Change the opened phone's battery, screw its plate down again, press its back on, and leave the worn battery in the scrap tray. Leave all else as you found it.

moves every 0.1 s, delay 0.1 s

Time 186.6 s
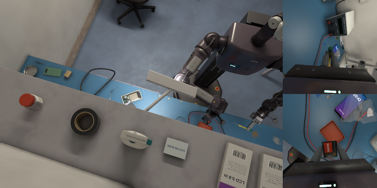C573 R622840297500597475406491468050e558756346 L684824281455557432450420466007e777779377

R492498489501537491500e502502499
R491500492501536492500e501507501
R489503493502535493500e501508501
R491510491505530494500e508509496
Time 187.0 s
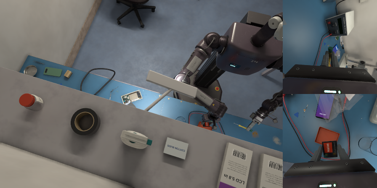C573 R618841292498598478403503522050e558757346 L684824281455557432450420466007e777778377

R494518491507523496500
R496523491508514499500
R499525492508506500500
R500519495506501500500
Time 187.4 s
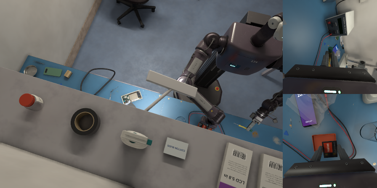C573 R616849288497599489411502545050e566762342 L684824281455557432450420466007e777779377

R499510498503500500500
R499504500501500500500
hold
hold
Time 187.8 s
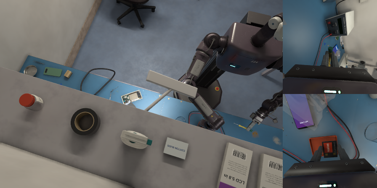C573 R616854287497600494411500545050e569764341 L684824281455557432450420466007e777779377

hold
hold
hold
hold
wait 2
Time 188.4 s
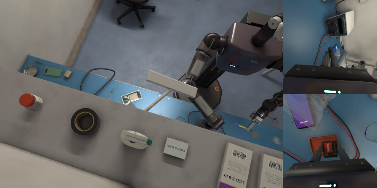C573 R616854287497600494411500545050e569764341 L684824281455557432450420466007e777779377

hold
hold
hold
R502502499
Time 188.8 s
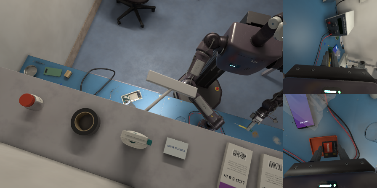C573 R616854287497600494411500545050e569764341 L684824281455557432450420466007e777779377

R506505497
R509508496501499500500
R510509495
R507510497
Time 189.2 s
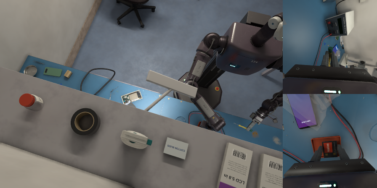C573 R621858284497600495410500544050e574765339 L684824281455557432450420466007e777779377

R503510499
R500509501
R499506501
R499503501
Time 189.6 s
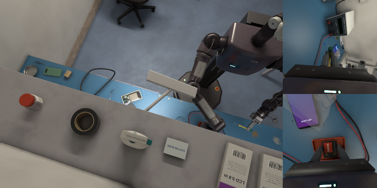C573 R621861284497600495410500545050e576767339 L684824281455557432450420466007e777779377

hold
hold
hold
hold
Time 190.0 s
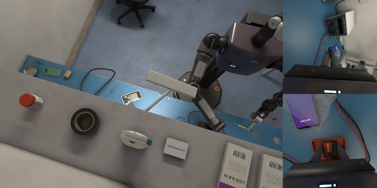C573 R621862284497600495410500544050e576767339 L684824281455557432450420466007e777779377

R499500501
R499502501
R500503501
R499499501
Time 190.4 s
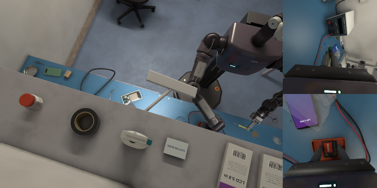C573 R621862284497600495410500544050e576768339 L684824281455557432450420466007e777779377

hold
R500499501
hold
hold
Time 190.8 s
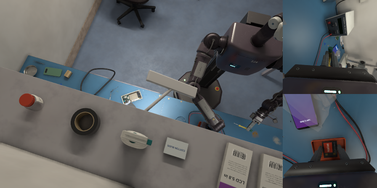C573 R621862284497600495410500545050e576768339 L684824281455557432450420466007e777779377

hold
hold
hold
hold
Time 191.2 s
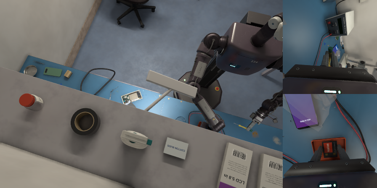C573 R621862284497600495410500544050e576768339 L684824281455557432450420466007e777779377

hold
hold
hold
hold
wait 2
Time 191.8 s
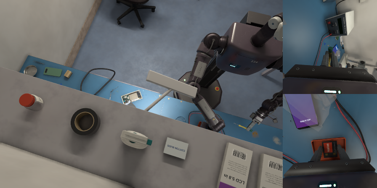C573 R621862284497600495410500544050e576768339 L684824281455557432450420466007e777779377

hold
hold
hold
hold
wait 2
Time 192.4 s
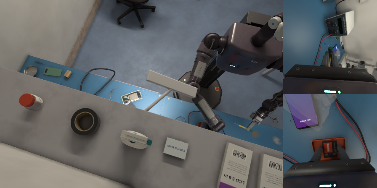C573 R621862284497600495410500544050e576768339 L684824281455557432450420466007e777779377

hold
hold
hold
hold
hold
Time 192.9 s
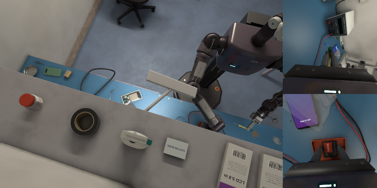C573 R621862284497600495410500545050e576768339 L684824281455557432450420466007e777779377

hold
hold
hold
hold
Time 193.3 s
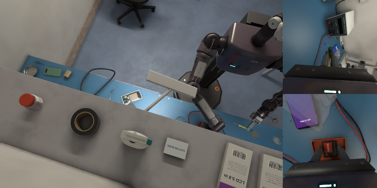C573 R621862284497600495410500545050e576768339 L684824281455557432450420466007e777779377

hold
hold
hold
hold
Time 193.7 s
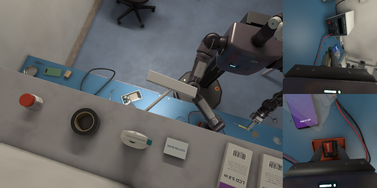C573 R621862284497600495410500545050e576768339 L684824281455557432450420466007e777779377

hold
hold
hold
hold
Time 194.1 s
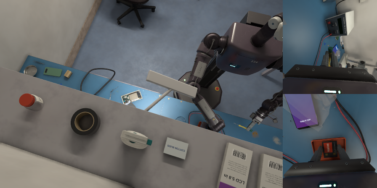C573 R621862284497600495410500544050e576768339 L684824281455557432450420466007e777779377

hold
hold
hold
hold
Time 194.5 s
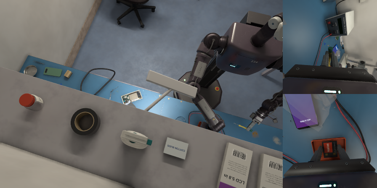C573 R621862284497600495410500545050e576768339 L684824281455557432450420466007e777779377

hold
hold
hold
hold
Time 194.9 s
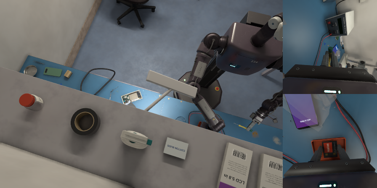C573 R621862284497600495410500545050e576768339 L684824281455557432450420466007e777779377

hold
hold
hold
hold
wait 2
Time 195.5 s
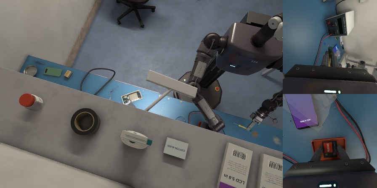C573 R621862284497600495410500544050e576768339 L684824281455557432450420466007e777779377

hold
hold
hold
hold
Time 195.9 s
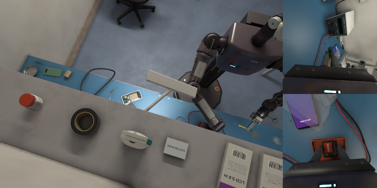C573 R621862284497600495410500544050e576768339 L684824281455557432450420466007e777779377

hold
hold
hold
hold
hold
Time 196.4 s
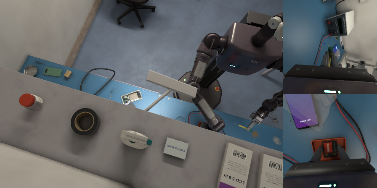C573 R621862284497600495410500544050e576768339 L684824281455557432450420466007e777779377

hold
hold
hold
hold
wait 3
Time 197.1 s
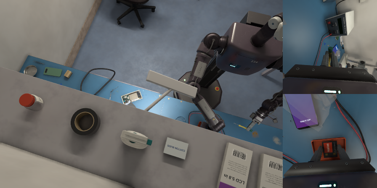C573 R621862284497600495410500544050e576768339 L684824281455557432450420466007e777779377

hold
hold
hold
hold
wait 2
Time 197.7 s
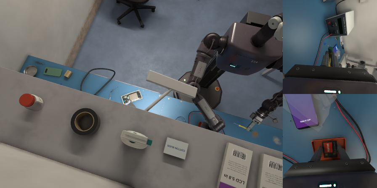C573 R621862284497600495410500545050e576768339 L684824281455557432450420466007e777779377

hold
hold
hold
hold
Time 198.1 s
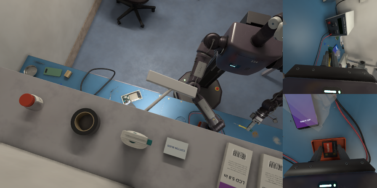C573 R621862284497600495410500545050e576768339 L684824281455557432450420466007e777779377

hold
hold
hold
hold
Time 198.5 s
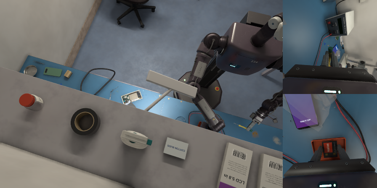C573 R621862284497600495410500544050e576768339 L684824281455557432450420466007e777779377

hold
hold
hold
hold
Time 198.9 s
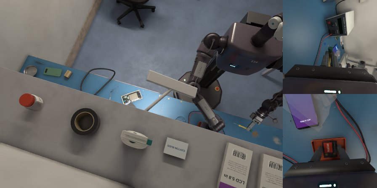C573 R621862284497600495410500544050e576768339 L684824281455557432450420466007e777779377

hold
hold
hold
hold
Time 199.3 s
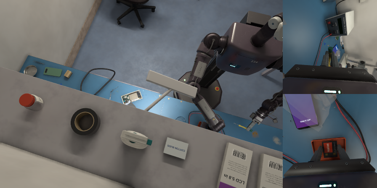C573 R621862284497600495410500544050e576768339 L684824281455557432450420466007e777779377

hold
hold
hold
hold
hold
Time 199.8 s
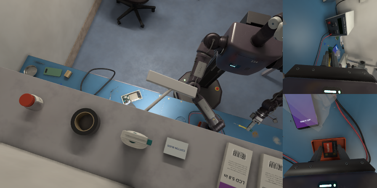C573 R621862284497600495410500544050e576768339 L684824281455557432450420466007e777779377

hold
hold
hold
hold
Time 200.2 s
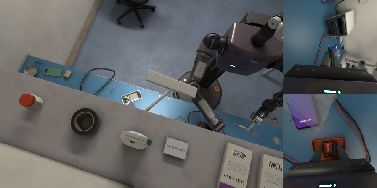C573 R621862284497600495410500545050e576768339 L684824281455557432450420466007e777779377

hold
hold
hold
hold
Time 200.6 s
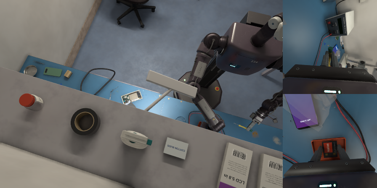C573 R621862284497600495410500545050e576768339 L684824281455557432450420466007e777779377

hold
hold
hold
hold
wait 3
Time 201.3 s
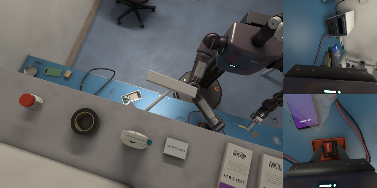C573 R621862284497600495410500545050e576768339 L684824281455557432450420466007e777779377

hold
hold
hold
hold
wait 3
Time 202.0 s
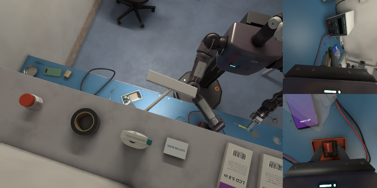C573 R621862284497600495410500545050e576768339 L684824281455557432450420466007e777779377

hold
hold
hold
hold
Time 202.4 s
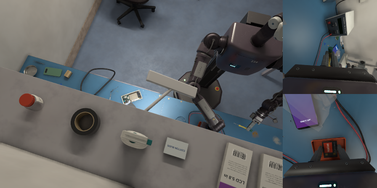C573 R621862284497600495410500544050e576768339 L684824281455557432450420466007e777779377

hold
hold
hold
hold
hold
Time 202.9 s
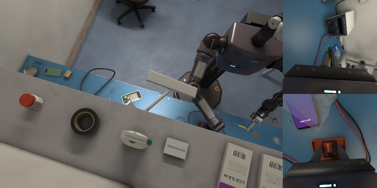C573 R621862284497600495410500545050e576768339 L684824281455557432450420466007e777779377

hold
hold
hold
hold
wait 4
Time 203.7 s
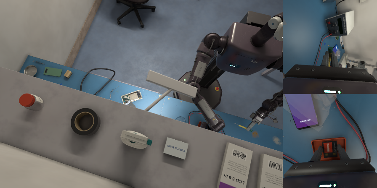C573 R621862284497600495410500545050e576768339 L684824281455557432450420466007e777779377

hold
hold
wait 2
R499499501500500500510
hold
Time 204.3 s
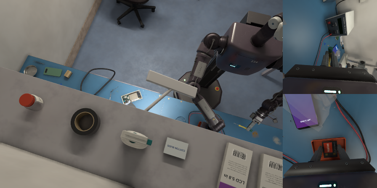C573 R621862284497600495410500545050e576768339 L684824281455557432450420466007e777779377

hold
hold
hold
hold
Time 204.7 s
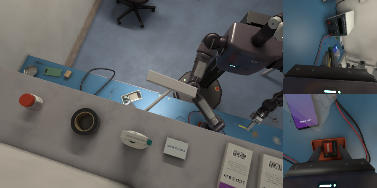C573 R621862284497600495410500544060e576768339 L684824281455557432450420466007e777779377

hold
R500496502
R499490502
R499481503498500500500
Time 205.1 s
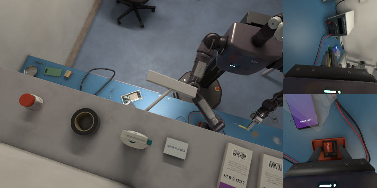C573 R621861284497600495410500544060e576767339 L684824281455557432450420466007e777779377

R499473504497499500500
R499466507494499500500
R497462513491498500500
R494462521488492500500
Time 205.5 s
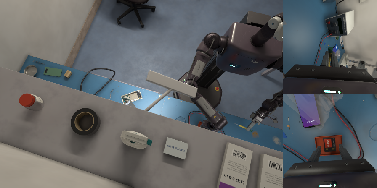C573 R620846287497599485410504543060e566762342 L684824281455557432450420466007e777779377

R491467531487485501500e460484524
R487473541485478504500e458486532
R485480549485473507500e458490539
R485487551485471509500
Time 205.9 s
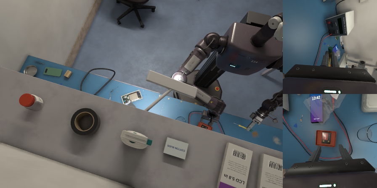C573 R616835301499594466402506517060e547756356 L684824281455557432450420466007e777779377

R486492548486473510500
R490496538490480508500
R494498524493487505500
R497499511497493503500
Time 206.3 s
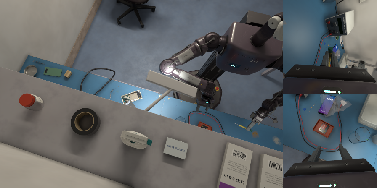C573 R610832319503586449402493482060e535756374 L684823282455557432450420466007e777779377

R499500504
hold
hold
hold
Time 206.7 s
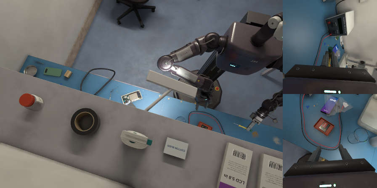C573 R610832320503586448403491479060e535756375 L684824281455557432450420466007e777779377

B500499501
B498494504
B496486509
B493477514
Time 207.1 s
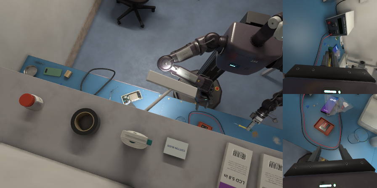C573 R609832321504586449403491477060e533756375 L684824283455557431450420466007e775779380

B491470518
B489463522
B487456527
B486451531
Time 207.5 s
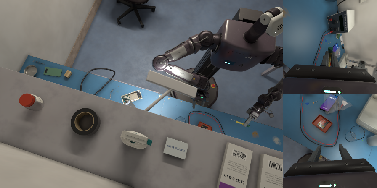C573 R600832327507586449405491471060e521755376 L678824294460557428453420462007e762779396

B485446534
B484441536
B483438538
B483436540
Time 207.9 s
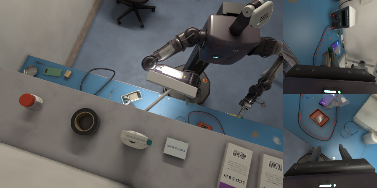C573 R586832333513586450409491460060e502755373 L667824309468557424457420457007e740779420

B482434541
B482432541
B482433541
B482434541
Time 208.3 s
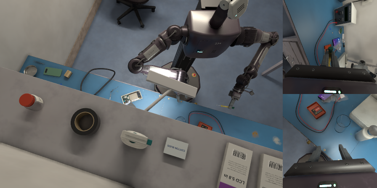C573 R572832339519586452414491451060e481756368 L654824324477557421462420453007e711779445

B482437540
B483440537
B485443535
B486447532
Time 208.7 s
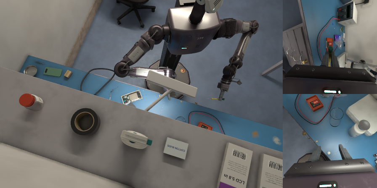C573 R553832343525586455421491440060e462756361 L637823339488557419469420448007e681779465

B487453529
B488460525
B490467521
B492473517
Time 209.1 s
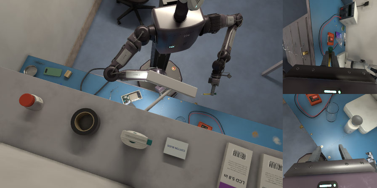C573 R543832344528586457425491434060e450755355 L627823346494557418472420446007e660779476

B494480513
B496488508
hold
hold
